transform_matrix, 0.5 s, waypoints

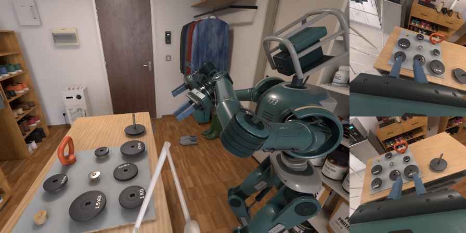R 550 -54 361, 80 24 -55, 28 -96 -2, 30. L 479 207 357, 73 40 -56, 48 -88 -1, 30. Base. Camera 364 799 632, 19 -89 -42, -98 -21 -1
right matrix: 0.529 0.281 0.801 0.550 0.140 -0.959 0.245 -0.054 0.837 -0.017 -0.546 0.361; gripper: 0.030
left matrix: 0.496 0.475 0.727 0.479 0.259 -0.880 0.399 0.207 0.829 -0.010 -0.559 0.357; gripper: 0.030
base: 0.000 0.000 0.000

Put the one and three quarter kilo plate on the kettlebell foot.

right matrix: 0.540 0.258 0.801 0.548 0.137 -0.966 0.219 -0.051 0.831 -0.009 -0.557 0.360
left matrix: 0.496 0.506 0.706 0.479 0.284 -0.863 0.418 0.208 0.821 -0.007 -0.571 0.354
